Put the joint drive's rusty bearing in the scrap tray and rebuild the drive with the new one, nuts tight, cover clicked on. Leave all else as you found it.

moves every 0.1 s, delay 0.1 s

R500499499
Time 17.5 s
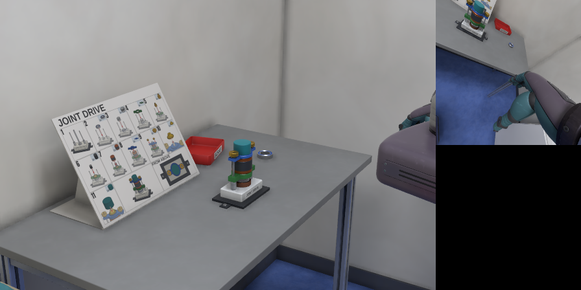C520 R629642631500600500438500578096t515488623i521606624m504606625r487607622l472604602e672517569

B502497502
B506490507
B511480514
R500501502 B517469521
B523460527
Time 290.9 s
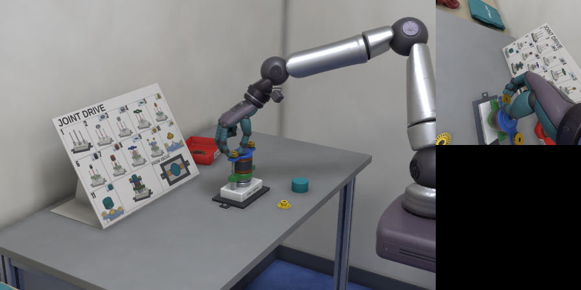C520 R510649644501600500402501482017t512531624i524562625m506563625r490540561l479540555e622575655

R501500500500548500500t507520493i498491497m499488495l500500498
R501499500500547500500t509522493r500501498l500501498
R501499501501538501500t510522493r500501498l500501498
R502498502501529501500t510521493m499486495
R503499503501521501500
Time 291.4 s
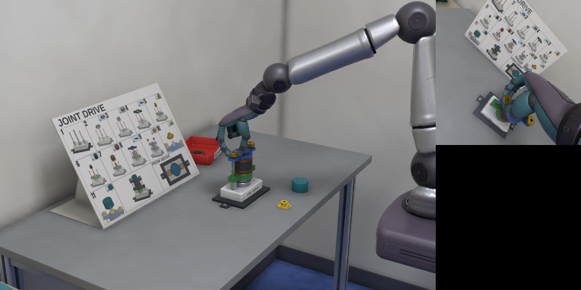C520 R510649643500600500409500542015t512532624i524559624m506564626r490541557l478541552e617561627

R503499503500518500500m499486494r499501499l500501499
R503499502500517500500
R503499502500517499500
R503499502501517499500
R502499500500497500500
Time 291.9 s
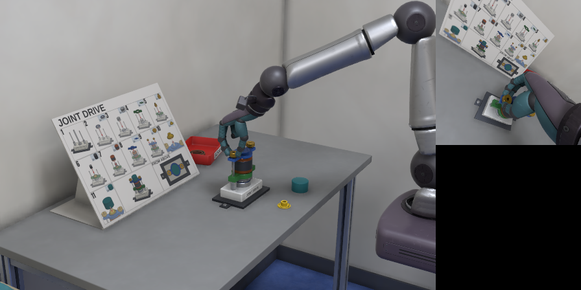C520 R510649643499600500423500563015t514532624i524560624m506565626r490542556l478542551e614560621

hold
hold
R502499501
hold
R502499501500503500500
R502499501500511500500
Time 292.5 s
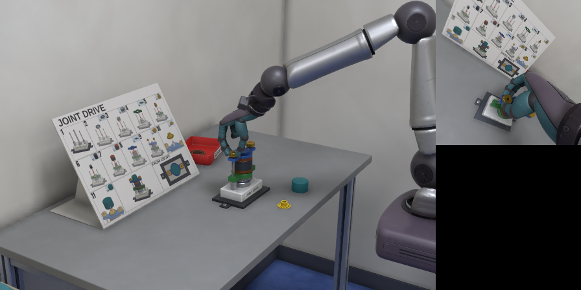C520 R510649643499600500420500560015t515532624i524560625m505564626r490542556l478542551e614560621

R502499501500518500500
R502499501500517500500
Rm500484493r500501500
hold
hold
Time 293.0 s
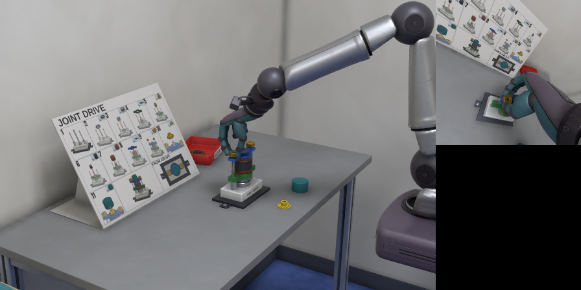C520 R509649643498600500431499572015t513532623i523559624m506565626r490542556l478542551e612560619

hold
Rt506514496i499496499m499488496
R503498501t502504499i500499500m500496499
Rt500499500i500501500m500501500
R502498501t500497500i500503500m500503500
R502494501500500499500t500495500i500506500m500505499
R502489500t501481500i500520500m499517498r500500503l500499501
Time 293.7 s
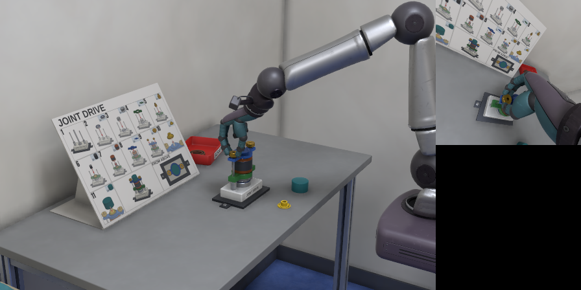C520 R510649643498600500432499573020t513530624i524562625m507568626r490543556l478542551e612560619

R504482499500498499500t502480500i501526499m500516499r500499504l501498505
R507479498500494500500t502485501i500517500r500498507l500498504
R515482497500487500500t501494500i499505500m500503500l501498504
R523489496500479500500r500500503l501499505
R530498495500473500500r500500502l501500504
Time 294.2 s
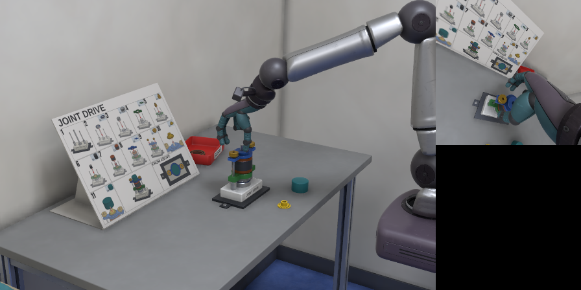C520 R512643643499600500428500569060t515510624i524585625m507584625r490541563l478539555e616559617

R533504494500470500500r500500502
R534508494500469500500r500499502
R533510494500469500500
R533510494500469500500
R532511494500469500500
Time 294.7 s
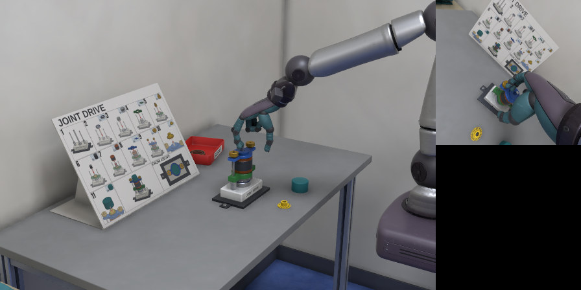C520 R524644640500600500406500535059t515510624i523584625m506584625r490541565l479539559e628557608

R533512494500469500500
R532519493500468501500
R532528493500469501500
R527540494500473501500e497501527
R522548496500479500500
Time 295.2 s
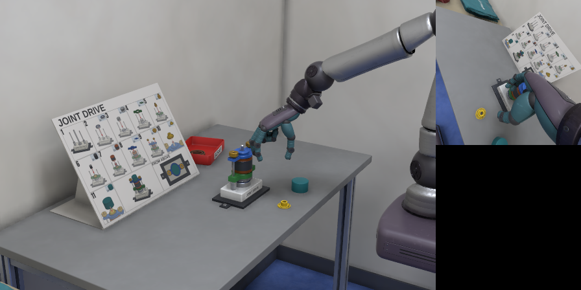C520 R537651637500600500400500492059t515510624i523584625m506584625r490540566l479539559e630557603

R515550498500486500500
R510547498499492500500
R506540498500495500500
R503533498
R502523500
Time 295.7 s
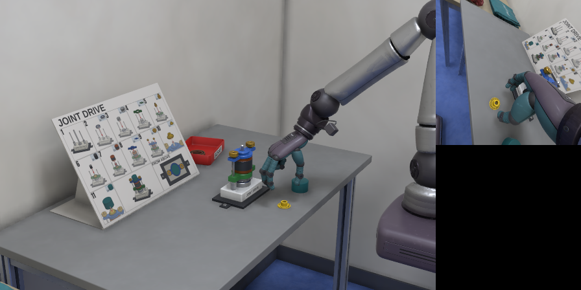C520 R543670636500600500404500471059t515510624i523584625m506584625r490540566l479539559e628559622

R501516500
hold
hold
hold
hold
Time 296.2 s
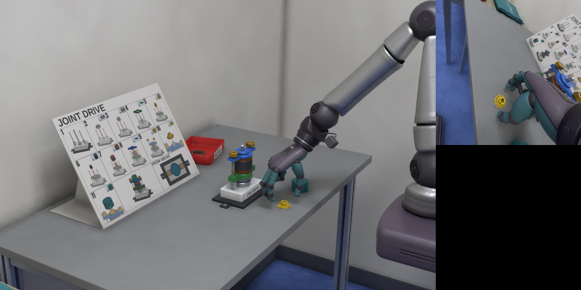C520 R544677636500600500405500470059t515510624i523584625m506584625r490540566l479539559e627561630

hold
R501500500
R501500501
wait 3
R501506500t500506500i500495500m500495500
R502512500t500513500i500488500m500488500
R502513500i500488500m500488500
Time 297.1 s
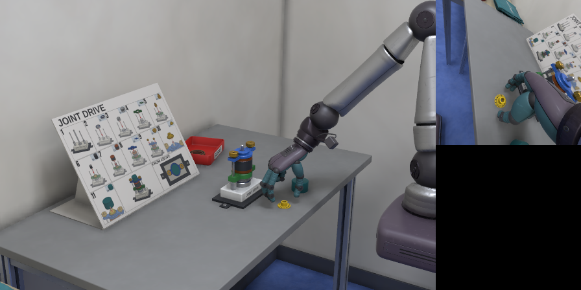C520 R544678636500600500405500470054t515513624i523581625m506582625r490540566l479539559e626561630

R501509500t500510500i500488500m500488500
R501504500t500509500i500489500m500488500
Rt500509500i500489500m500488500
Rt500509500i500490500m500489500
Rt500509500i500495500m500495500
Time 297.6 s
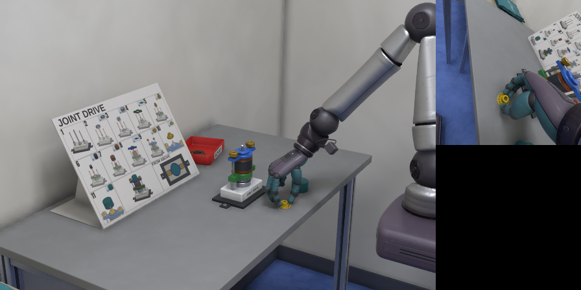C520 R544681637500600500405500470018t515529624i523562625m506562625r490540566l479539559e626563635

Rt500503500i500496500m500497500
Rt500500499i500498499m500498499
Rt501504498i499496498m500496498r500500498l500500499
Rt501508497i499496498m500495498r500500497l500500497
R501495500t501509497m500497498l501500497
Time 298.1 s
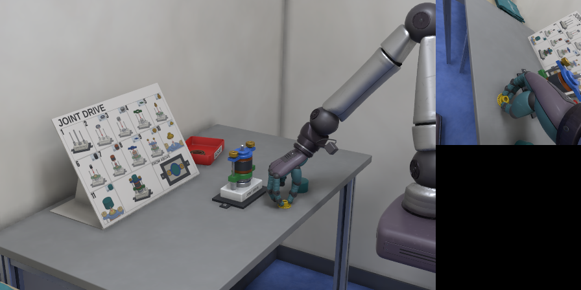C520 R544681636500600500405500470011t515532624i523558625m507557625r490540565l479539559e626563635

R501489500t501509498i500496499m499497499r500500497
R500477500r500500497l501501498
R499466500i499495499m500496499l500500498
R497453502500501500500r500500497l500500498
R495444503500502500500t501508498i498494499m500495499l500500498
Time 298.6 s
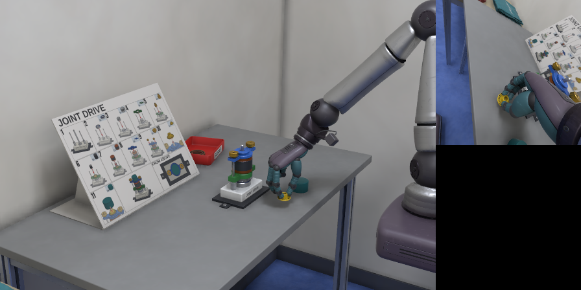C520 R544674637500600500404500470010t515533624i524559625m506557625r490540560l479540555e627561628

R490438506499503500500
R484438510499505500500i499494498r500501498l500501498
R475444516499507500500
R467451521500509500500
R461462525500511500500m500497498r500501499l500501499
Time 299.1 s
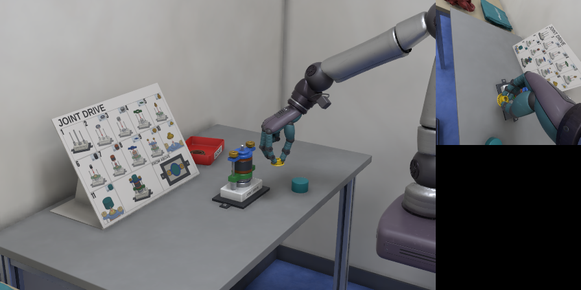C520 R537650640500600500403500476009t515533624i524558625m506556626r490541557l478540552e630557610

R458471527500512500500
R460481525500511500500
R463488522500510500500r499501499
R470496518500508501500
R478503514500507501500
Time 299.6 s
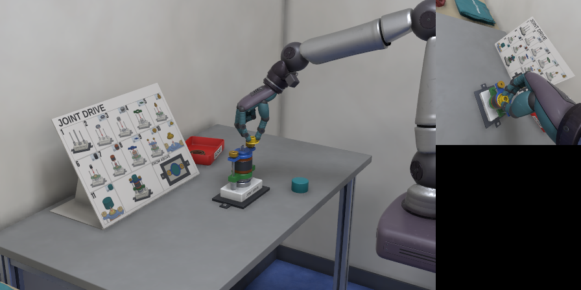C520 R521640651501600500400501491009t515533624i524558625m506556625r490542556l478541551e625559621

R487507508
R495508504
R499505501
hold
hold
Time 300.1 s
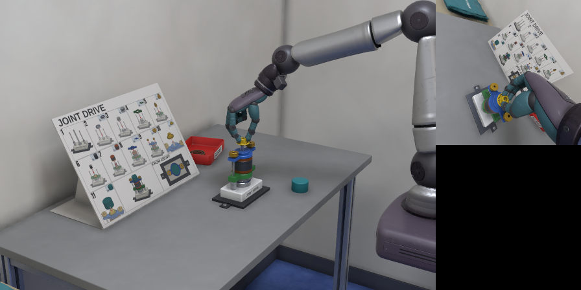C520 R516642654500600499400500496009t515533624i524558625m506556625r490542556l478541551e620561626

hold
R501501500
R500503500
R501508500
R501512500
R502512500
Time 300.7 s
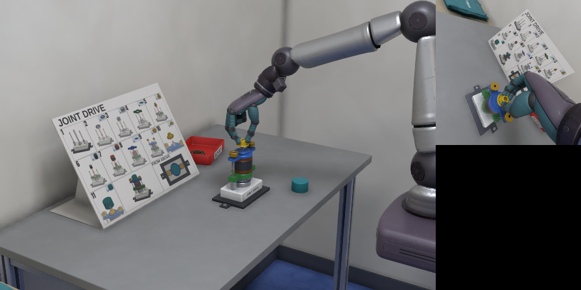C520 R516644654500600499400500496009t515533624i524558625m506556625r490542556l478541551e620561627

R501510500
R501506500
hold
hold
hold
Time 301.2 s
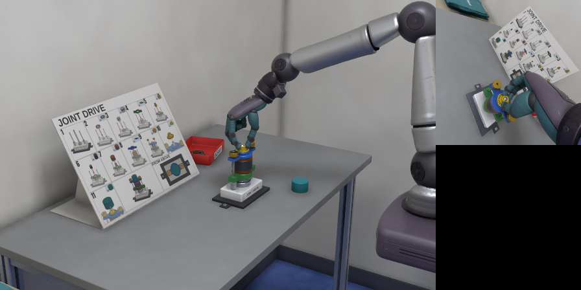C520 R516647654500600500400500496009t515533624i524558625m506556625r490542556l478541551e619562629

hold
Rm500497499
Rt501504499i499498499m500499499
Rt500499500i500501500m500501500
Rt500497500i500502500m500502500
R501498500t500496500i500504500m500504500
R501493500t500489500i500513500m500515500r500499502l500499501
